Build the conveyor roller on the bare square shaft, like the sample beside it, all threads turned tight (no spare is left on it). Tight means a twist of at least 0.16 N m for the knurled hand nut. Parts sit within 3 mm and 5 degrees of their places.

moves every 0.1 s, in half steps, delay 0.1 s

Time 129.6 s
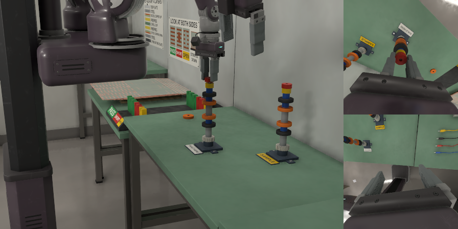C516 R534531493513595530551520417094e480425482 L527575618500600500449500586030e491460601

L499500502502608501500
L500500500502608501500
L500500500503610499500
L500500500503608499500
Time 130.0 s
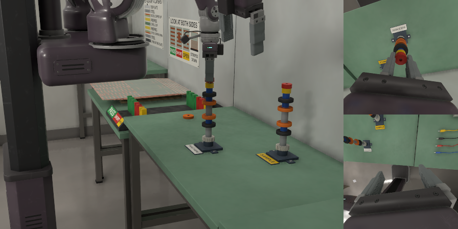C516 R534531493513595530551520417094e480425482 L527575618500600499528501596030e491460601

L500500500503610499500
L500500500503610499500
L500500500503608499500
L500500500503610499500
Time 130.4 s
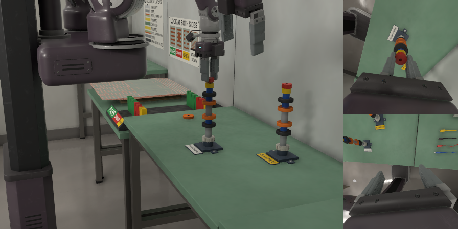C516 R534531493513595530551520417094e480425482 L527575618499600500590501545030e491460601

L500500500501610498500
L500500500501608498500
L500500500501610498500
L498500499501610498500
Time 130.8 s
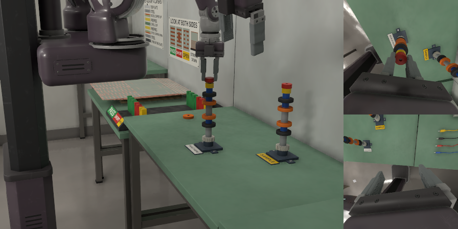C516 R534531493513595530551520417094e480425482 L527576618499600500597500474030e491460601

L498500499501602498514
L498500499501564498500
hold
L498498499500502500500
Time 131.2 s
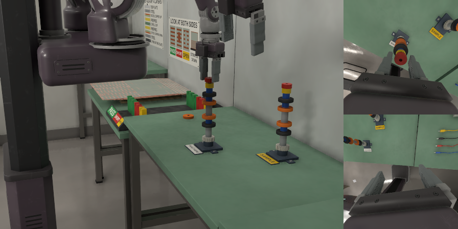C516 R534531493512595530551520417094e480425482 L527576618500600500565500424044e491460600

L498496499500492500500
L500498500500454500500
L498498499500414500500
L498498499501394498500
